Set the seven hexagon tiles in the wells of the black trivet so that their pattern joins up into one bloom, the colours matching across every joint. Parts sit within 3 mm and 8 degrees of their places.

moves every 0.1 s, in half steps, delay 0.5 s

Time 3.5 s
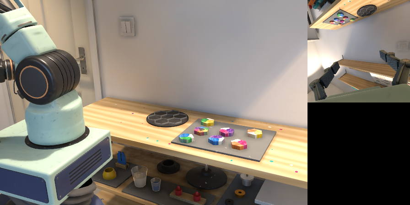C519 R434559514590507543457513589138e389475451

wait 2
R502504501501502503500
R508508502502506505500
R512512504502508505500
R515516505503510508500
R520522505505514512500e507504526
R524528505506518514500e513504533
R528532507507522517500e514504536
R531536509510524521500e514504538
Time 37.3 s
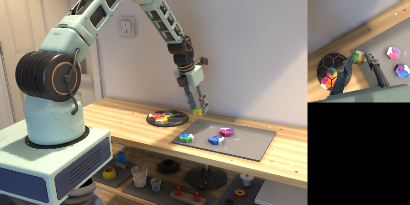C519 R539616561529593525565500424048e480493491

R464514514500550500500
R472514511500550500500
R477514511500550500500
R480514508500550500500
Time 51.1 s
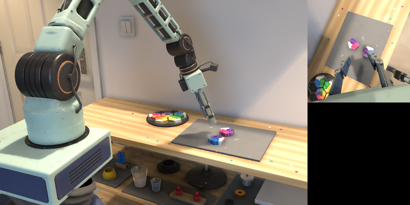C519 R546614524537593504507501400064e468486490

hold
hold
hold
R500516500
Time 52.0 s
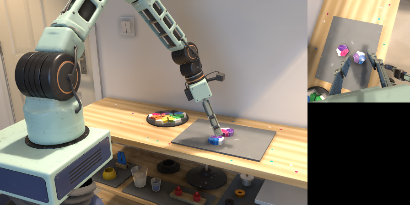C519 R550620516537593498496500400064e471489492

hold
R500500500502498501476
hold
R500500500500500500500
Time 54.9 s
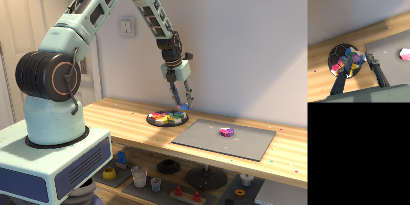C519 R526613571520593531584500446048e479492490

R492522521502476501500
R495518511500486500500
R498510504
R500504500
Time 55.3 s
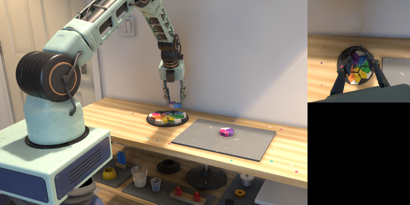C519 R519618588507593536598500481048e487504494

hold
hold
hold
R499502502
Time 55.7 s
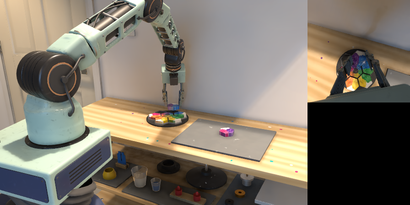C519 R517622593499593537600500501048e492513495

R497506501
R497510501
R497508501
R499508502
R500512500
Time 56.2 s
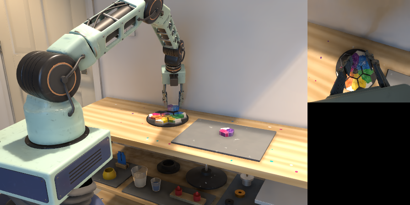C519 R517623593499593537600500501048e492513495

R500512500
R500510500
R498510499
R500512500
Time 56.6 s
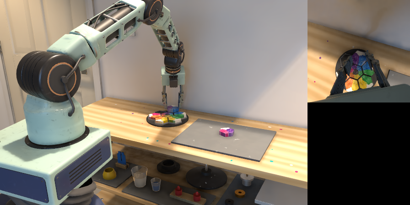C519 R516625593499593537600500501048e492514496

R500508500
R500500500
hold
hold
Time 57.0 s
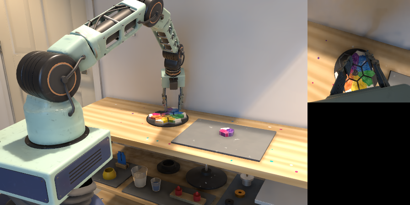C519 R516627593499593537600500501048e493516496

hold
hold
hold
R500500500500500500515
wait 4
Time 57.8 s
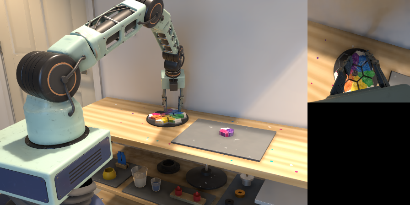C519 R516628593499593537600500501048e493516496

R501490498
R504474496
R513460482500502500500
R527454464500506500500
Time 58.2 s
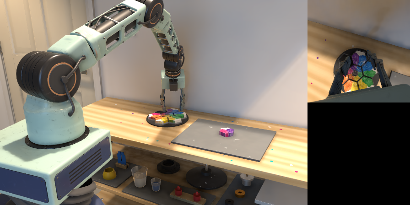C519 R516628593499593537600500501064e493516496

R544452443500510500500
R558456424500514500500
R568468413500516500500
R572478408500516500500
R574486405500518500500
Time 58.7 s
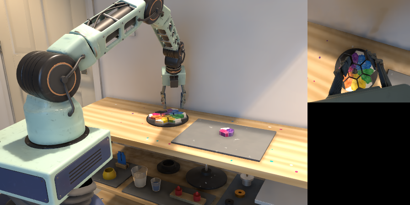C519 R518623591500593537600500501064e493512494

R572492404499518502500
R572498408499516502500
R575504408500516500500
R568510411500516500500
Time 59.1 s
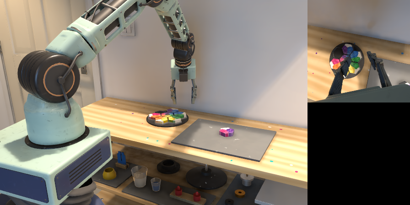C519 R530614576504593537600500491064e496500483

R562514419500518500500
R550516435500516500500
R538518450500514500500
R525520468500510500500
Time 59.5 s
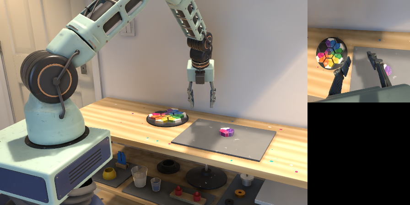C519 R546612555508593537597500478064e501494469

R517524479498506499500
R507518490
R502508496
hold
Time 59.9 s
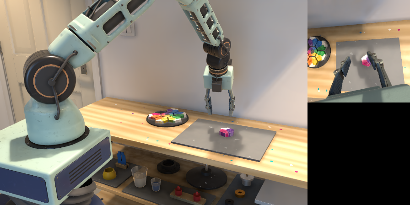C519 R559614537513592536594500465064e506494460

hold
R500502500
R499516502500502500500
R501534503
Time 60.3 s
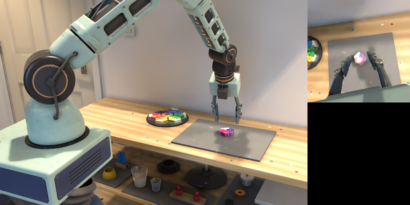C519 R563619532515592535592500461064e508496459

R501538503
R500534500
R500518500
hold
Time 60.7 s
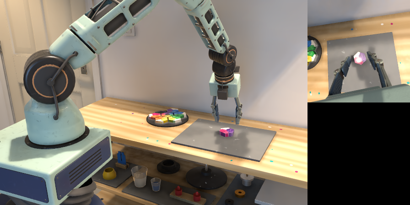C519 R563619532515592535592500461064e508496459

hold
R500500500500500500476
hold
hold
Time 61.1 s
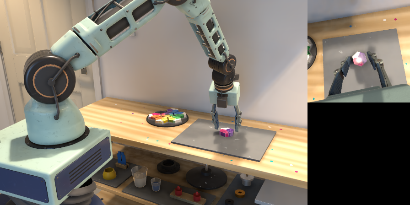C519 R563627532515593535592500460064e510500461

hold
hold
hold
hold
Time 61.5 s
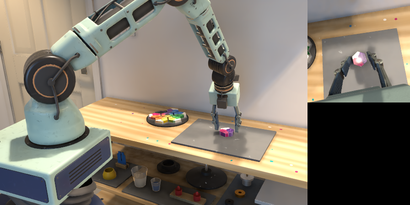C519 R563627532515592535592500460059e511501461

hold
R496484503
R492468507
R479458521500498500500
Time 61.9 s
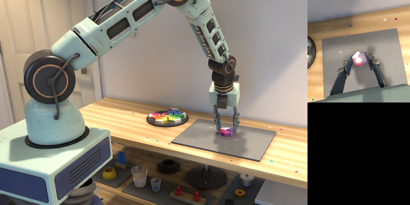C519 R563627532515592535592500460049e511501461

R461456539500492500500
R442458558500488500500
R428464574500486500500
R420476581500486500500
R417484582500484500500
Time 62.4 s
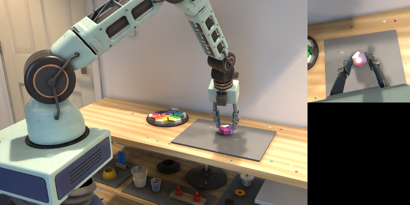C519 R562624533515592535592500460048e509498461

R417490582502484501500
R419494583502484501500
R418502584500486500500
R416506584500486500500
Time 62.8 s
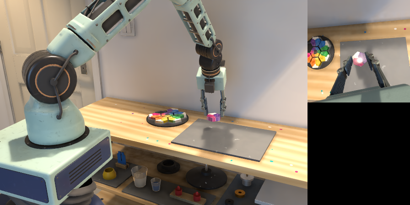C519 R551615545513592536594500467048e502492466

R417512582500486500500
R423514578502484501500
R430520570502484501500
R441522560502486501500
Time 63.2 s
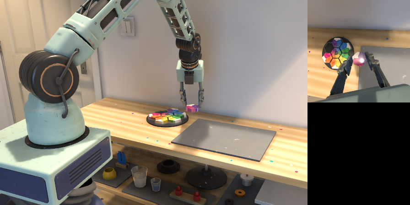C519 R532612563508592538598500479048e495492476

R456522543503488499500
R470522530501488498500
R482522518500492500500
R490522511
